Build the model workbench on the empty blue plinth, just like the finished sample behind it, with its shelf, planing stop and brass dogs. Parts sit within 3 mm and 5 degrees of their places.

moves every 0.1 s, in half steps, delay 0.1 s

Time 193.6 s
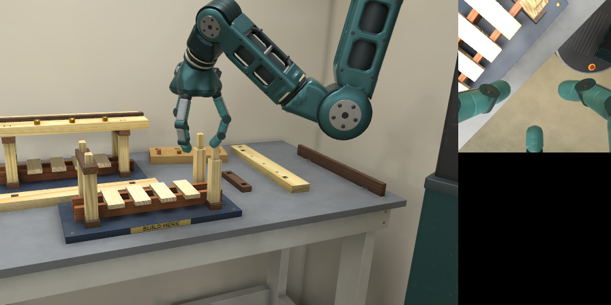C518 R489562468501600500555500417054t500464653i531518653m469518653e553539441

R543502621502536499500
R541504623503534501500
R541504623503536501500
R542502625502536499500
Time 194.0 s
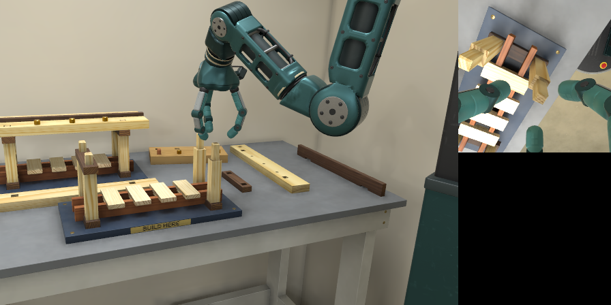C518 R498563494501600500532500405054t500464653i531518653m469518653e551539446

R542502625502536499500
R542502625503536501500
R541506621503534501500
R537522608502530499500
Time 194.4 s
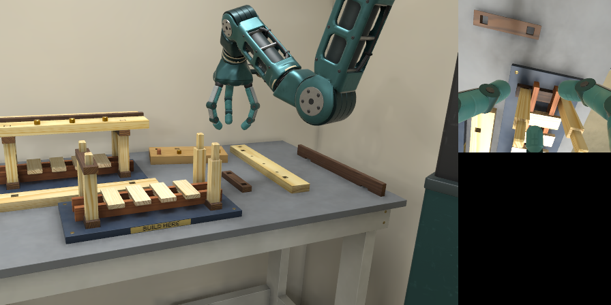C518 R507563519500600499507499400054t500464653i531518653m469518653e547536457

R532546593502526499500
R522580569502520499500
R513604542503514501500
R504614520
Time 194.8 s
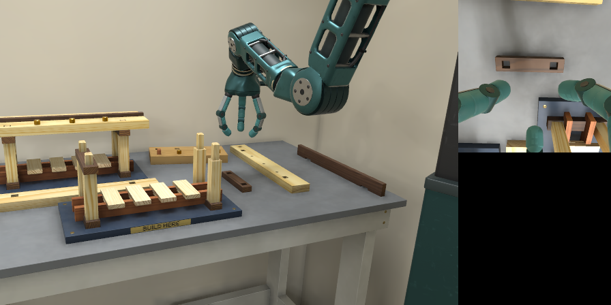C518 R513581535500600499491499400054t500464653i531518653m469518653e547535463

R500606506
R498578501502500499500
R499552498
R497526499
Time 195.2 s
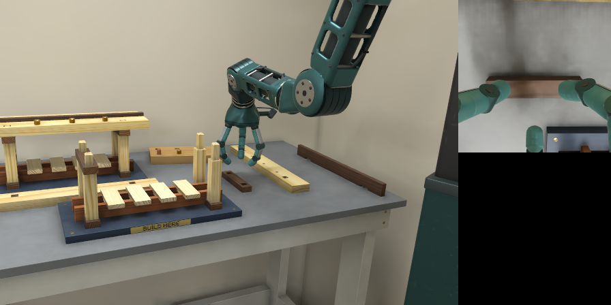C518 R513595535500600500491500400054t500464653i531518653m469518653e547535462

hold
hold
hold
R499512498
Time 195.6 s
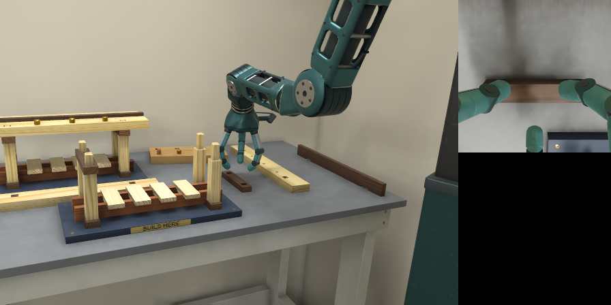C518 R513596535500600500491500400054t500464653i531518653m469518653e547535462

R500528500
R500540500
R498542501
R499538498
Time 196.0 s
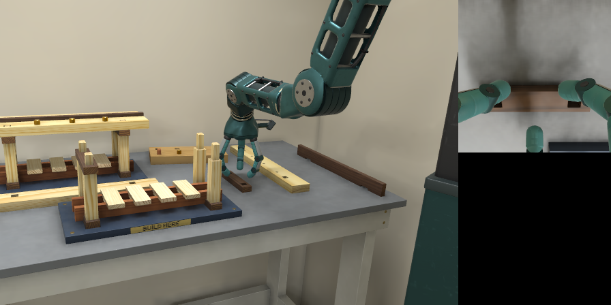C518 R513603535500600500491500400054t500464653i531518653m469518653e547535463

R499528498t500504500i497498500m503498500
R500516500t500509500i492495500m508495500
Rt500513500i489494500m511494500
R500500500t500513500i489494500m511494500
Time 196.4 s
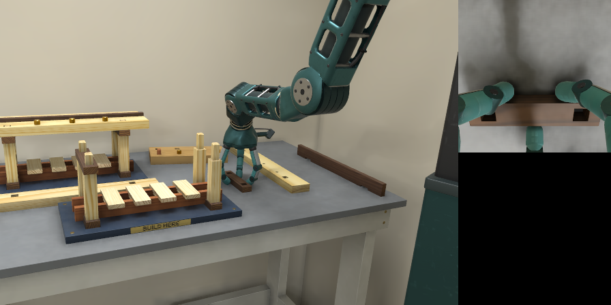C518 R513607535500600500491500400040t500472653i525514653m475514653e546535463

Rt500510500i489494500m506497500
Rt500502498i496498497m507496496
Rt500503497i493497495m512493494
Rt500505496i492496494m517490491
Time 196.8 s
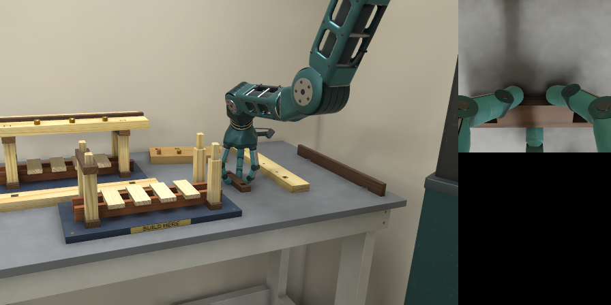C518 R513607535500600500491500400033t500477652i520511652m475515653e547535463

Rt500505497i492497496m516491493
Ri493497497m514492494
Ri493498497
Rt500504499i493498497
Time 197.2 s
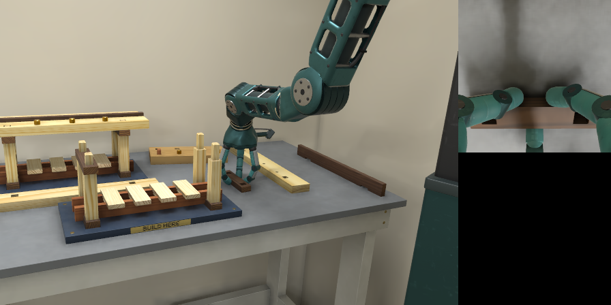C518 R513607535500600500491500400032t500478651i519511651m475514653e547535463

Ri493499497
R500496500i493499498
R500480500i492499497
R497458497i492500498
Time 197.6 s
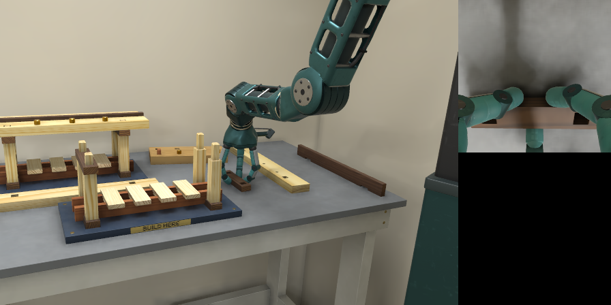C518 R513605535500600500491500400032t500478651i519511651m475514653e547535463

R489428485i492500498
R480404471500498500500i492500498
R471388457t499503498i492500497
R467384448t499503498i492501497
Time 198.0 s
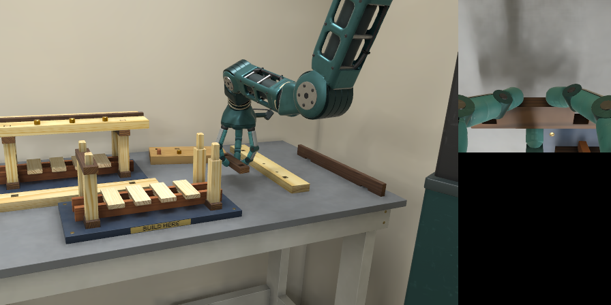C518 R509587530500600501492501400032t500478651i519511651m475514653e547536459

R463382443498498501500i492501498
R461384437t499503499i493501498
R460400427494498502500t499503499i493502498m515491493
R458418415492498502500t499503499i492502497
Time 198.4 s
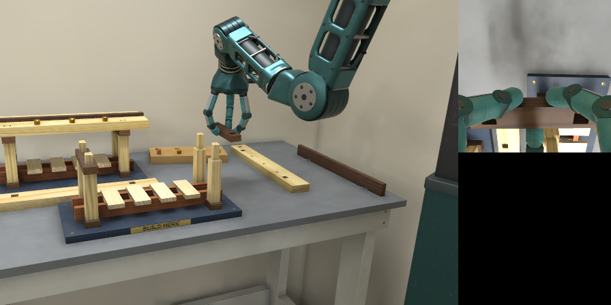C518 R501564516498600500493500400032t500478651i519511651m475514653e543536457

R462450407490496503500t499503499i492502498
R467480410489498506500t499503499i492502498
R476508432491498505500t499503499i493502498
R485524459t499503499i492502498
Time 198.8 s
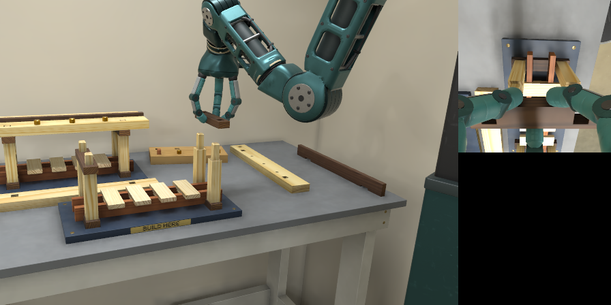C518 R494559498495600495495494400032t500478651i519511651m475514653e542536453

R495530483496500501500t499503499i492502498
R499528496t499503499i492502498
R500516500t499503499i492502498
Rt499503499i492502498
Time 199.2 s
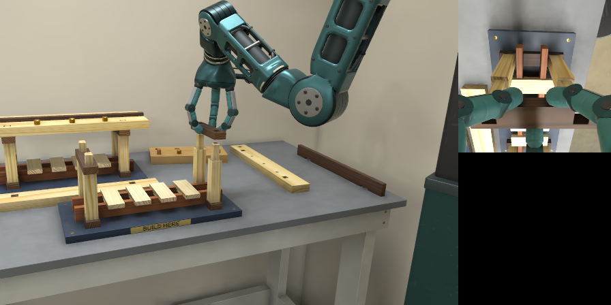C518 R494564497495600493495493400032t500478651i519511651m475514653e544537451

R500500500t499503499i492502498
R500500500t499503499i493502498
Rt499503499i493502498
R501504502502500499500t499503499i493502498
R501508502504500499500t499503499i493502498
